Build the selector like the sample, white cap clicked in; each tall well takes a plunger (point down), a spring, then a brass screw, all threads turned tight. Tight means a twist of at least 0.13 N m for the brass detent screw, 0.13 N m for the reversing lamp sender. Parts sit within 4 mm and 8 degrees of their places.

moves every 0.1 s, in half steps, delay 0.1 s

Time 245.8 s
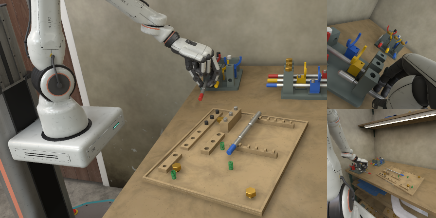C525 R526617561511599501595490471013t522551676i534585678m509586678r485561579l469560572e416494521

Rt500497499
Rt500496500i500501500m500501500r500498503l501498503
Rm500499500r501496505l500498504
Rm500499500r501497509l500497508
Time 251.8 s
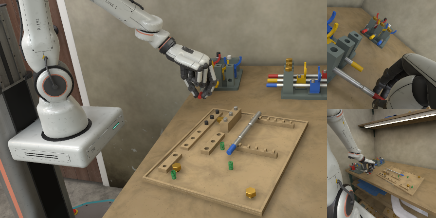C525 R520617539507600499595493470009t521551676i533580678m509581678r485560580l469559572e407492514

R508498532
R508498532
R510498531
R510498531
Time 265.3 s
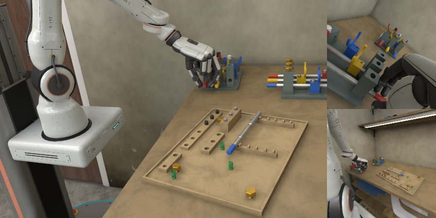C525 R526617561508600499595492471018t521547677i534586678m509586678r486561579l468559572e417494522

Rm500499499
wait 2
R499490498t500499500i500502500m499502500r500498503l501499502
R498478496r500497509l502497508
R499468494r500499507l501498505
R502466486500502500500m500501500r500499504l501497505
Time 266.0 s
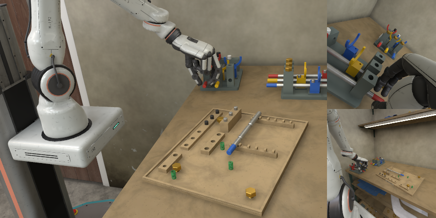C525 R526613560508600499595492471021t521546677i534588678m508587678r486558587l469556578e415494520

R507472464499504503500r500500503l501498504
R511482442499506503500
R515490423501506502500r500500503
R517492413501508502500r500500503l500500502
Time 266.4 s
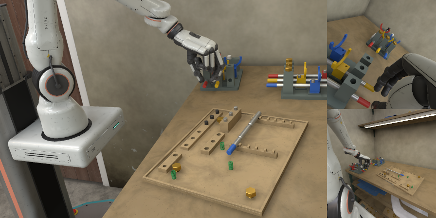C525 R529609549506600499594494467021t521546677i534588678m509588678r486558590l470554582e412493517

R517492404501510502500r500500503
R518494397500510500500r500500503l500501502
R519496394500508500500r500499502
R520496396498510501500
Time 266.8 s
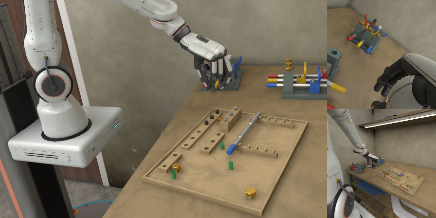C525 R533608527505600500592496461021t521546677i534588678m509588678r486557593l470555584e411493514

R520496396498510501500
R518498397498510501500
R520498396498510501500
R520498396498510501500
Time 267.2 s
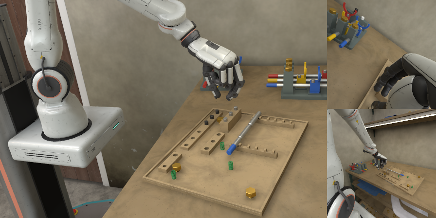C525 R538608504503600500589498455021t521546677i534588678m509588678r486557594l470555584e414493512

R519498399498510501500
R519500399498510501500
R517502408500508500500
R515504418500508500500
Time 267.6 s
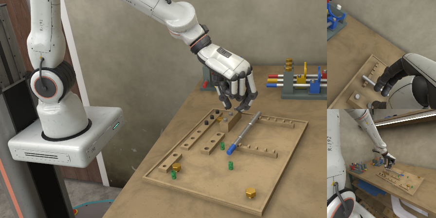C525 R542609483501600501586499449021t521546677i534588678m509588678r486557594l470555584e421494509

R514504430498508501500
R512506444
R506512464497504499500
R502516479
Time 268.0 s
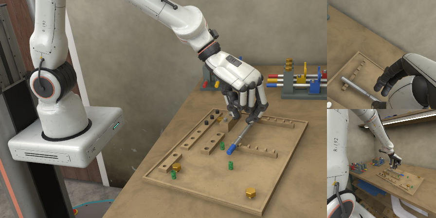C525 R545611470501600501584500445021t521546677i534588678m509588678r486557594l470555584e426496506

R500510491
hold
hold
hold
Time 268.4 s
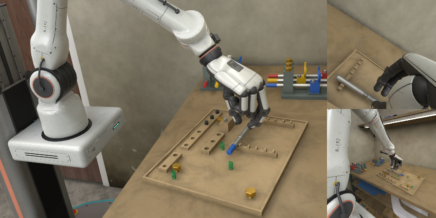C525 R545612469501600500584499445021t521546677i534588678m509588678r486557594l470555584e427496505

hold
hold
R498498501
hold
R498498501
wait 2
R497508499
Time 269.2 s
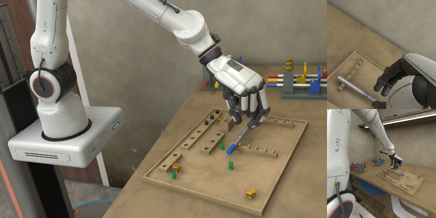C525 R545612469501600500584499445021t521546677i534588678m509588678r486557594l470555584e427496505

R497520499
R497526499
R497524499
R497518499500500500500
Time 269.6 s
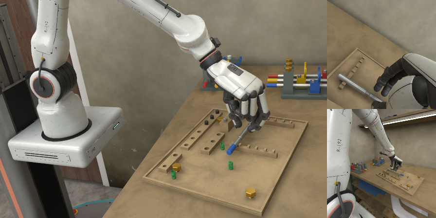C525 R545617469501600500584499445021t521546677i534588678m509588678r486557594l470555584e430497505

R497512499
R497506499
hold
R498498501
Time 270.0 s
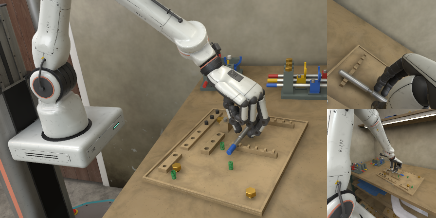C525 R545619469501600500584500445021t521546677i534588678m509588678r486557594l470555584e431497504

hold
Rt500503500i500496500m500498500
Rt500505500i500494500m500495500
Rt500505500i500493500
Rt500505500i500498499m500495500
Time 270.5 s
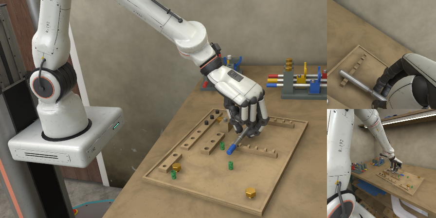C525 R545619469501600500584499445013t521550677i534584679m509584678r486557594l470555584e431497504

Rt500505500m501500500
Rt500507498i499493498m500497498
Rt502521492i497485496m499490495r500501497l501501497
Rt504535484i496478492m499482491r500500496l501501496
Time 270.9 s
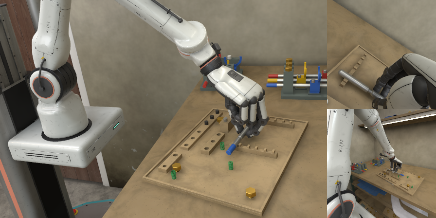C525 R545619469501600500583499445009t521553677i534582679m509583677r486557593l470556584e431497504

Rt505539482i495477491m499481491r500500496
Ri495477491m499481491r500500496l501501496
Rr500500496
Rr500500496l501501497
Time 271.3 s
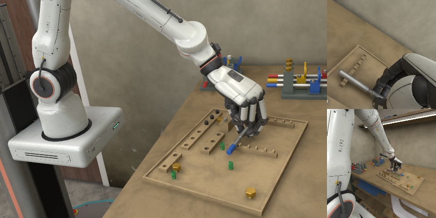C525 R545620469501600500583499445007t522553676i535582679m510582677r486557587l470557578e431497504

Rr499501496l500501497
hold
Rr499501496l500501497
hold
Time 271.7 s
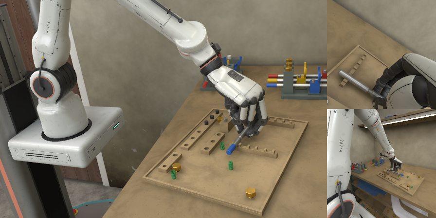C525 R545620469501600500583499445007t522553676i535582679m510582677r486558583l470558575e431497504

Rr500501497l500501497
hold
Rr500502498
R498494501
R498484501
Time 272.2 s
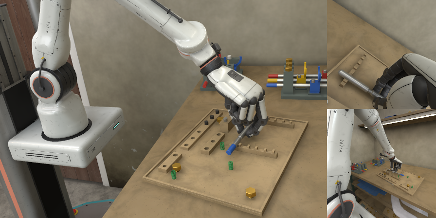C525 R545619469501600500583500445007t522554676i535582679m510582677r486560580l469559572e431497504

R498472501r499502499
R497460503
R497454508500498500500
R497458526500496500500
